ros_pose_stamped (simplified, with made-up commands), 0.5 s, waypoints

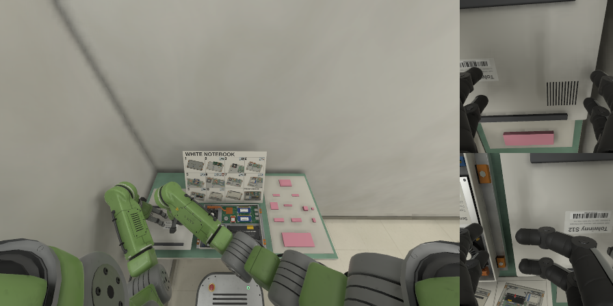R 367 216 72, 0 -1 -100, 1 100 -1, 40, tips 18 -68 147, 18 -12 128, -18 -12 128, -18 -68 146. L 372 384 69, 2 -2 -100, 8 100 -1, 121, tips 18 68 147, 18 -68 147, -18 -68 147, -18 68 147. Base. Camera 112 4 822, 68 0 -74, 0 -100 0
right_pose: {position: {x: 0.3671, y: 0.2161, z: 0.0716}, orientation: {x: -0.004, y: -1.000, z: 0.004, w: 0.001}}
right_gripper: {position: 0.0400}
right_thumb: {thumb_x: 0.0183, thumb_y: -0.0679, thumb_z: 0.1466}
right_index: {index_x: 0.0184, index_y: -0.0119, index_z: 0.1282}
right_middle: {middle_x: -0.0184, middle_y: -0.0119, middle_z: 0.1279}
right_ring: {ring_x: -0.0184, ring_y: -0.0678, ring_z: 0.1464}
left_pose: {position: {x: 0.3722, y: 0.3837, z: 0.0689}, orientation: {x: 0.042, y: 0.999, z: -0.007, w: 0.009}}
left_gripper: {position: 0.1208}
left_thumb: {thumb_x: 0.0184, thumb_y: 0.0685, thumb_z: 0.1467}
left_index: {index_x: 0.0184, index_y: -0.0684, index_z: 0.1465}
left_middle: {middle_x: -0.0184, middle_y: -0.0677, middle_z: 0.1469}
left_ring: {ring_x: -0.0184, ring_y: 0.0678, ring_z: 0.1469}
base: {forward: 0.0000, left: 0.0000, turn_left: 0.000}

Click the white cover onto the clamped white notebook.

right_pose: {position: {x: 0.3675, y: 0.2367, z: 0.0574}, orientation: {x: -0.004, y: -1.000, z: -0.001, w: 0.001}}
right_gripper: {position: 0.0403}
right_thumb: {thumb_x: 0.0183, thumb_y: -0.0678, thumb_z: 0.1467}
right_index: {index_x: 0.0184, index_y: -0.0121, index_z: 0.1279}
right_middle: {middle_x: -0.0184, middle_y: -0.0122, middle_z: 0.1276}
right_ring: {ring_x: -0.0184, ring_y: -0.0679, ring_z: 0.1468}
left_pose: {position: {x: 0.3639, y: 0.4082, z: 0.0579}, orientation: {x: 0.001, y: 1.000, z: -0.001, w: 0.003}}
left_gripper: {position: 0.1206}
left_thumb: {thumb_x: 0.0184, thumb_y: 0.0690, thumb_z: 0.1468}
left_index: {index_x: 0.0184, index_y: -0.0688, index_z: 0.1463}
left_middle: {middle_x: -0.0184, middle_y: -0.0681, middle_z: 0.1468}
left_ring: {ring_x: -0.0184, ring_y: 0.0681, ring_z: 0.1468}
